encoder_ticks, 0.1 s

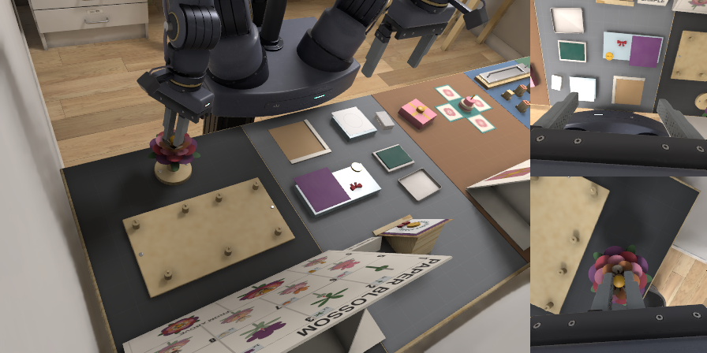R joints 21 -4 -10 138 -46 33 64, 258 -383 113, 11 -18 -98, -86 -50 0, 15. L joints -44 24 -2 88 -14 82 46, 378 -5 308, 0 0 -100, 0 -100 0, 110. Torso joints 501. Base. Camera 753 -570 677, -47 43 -77, 47 86 20
2287,1999,1937,3612,1526,2424,2777,15,1549,2325,2026,3044,1888,2983,2567,110,501,0,0,2048

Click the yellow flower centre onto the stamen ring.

2286,1995,1937,3611,1532,2429,2771,0,1549,2324,2025,3045,1888,2982,2567,110,501,0,0,2048
